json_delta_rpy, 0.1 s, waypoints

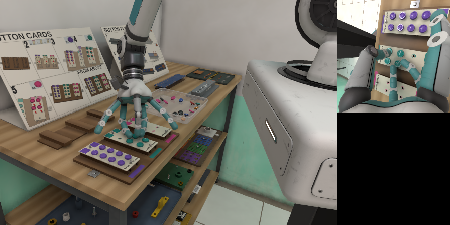R 411 -192 49, -22 53 -82, 31 -75 -58, 34, tips 0 -24 146, 103 -33 137, 16 20 146, -16 19 146, -104 -34 137. Base. Camera 264 410 393, 9 -91 -41, -99 -13 8

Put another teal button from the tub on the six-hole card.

{"arm": {"position": {"x": -0.2, "y": 0.0, "z": -0.3}, "rotation": {"roll": -0.1, "pitch": -0.4, "yaw": -0.6}, "grip": 0.24, "thumb": {"thumb_x": 0.0, "thumb_y": -5.1, "thumb_z": 0.5}, "index": {"index_x": 7.7, "index_y": -2.6, "index_z": -5.6}, "middle": {"middle_x": 0.5, "middle_y": 3.4, "middle_z": 0.5}, "ring": {"ring_x": -1.5, "ring_y": 4.0, "ring_z": 0.5}, "little": {"little_x": -7.2, "little_y": -2.6, "little_z": -6.1}}, "base": {"forward": 0.3, "left": 0.4, "turn_left": 0.0}}
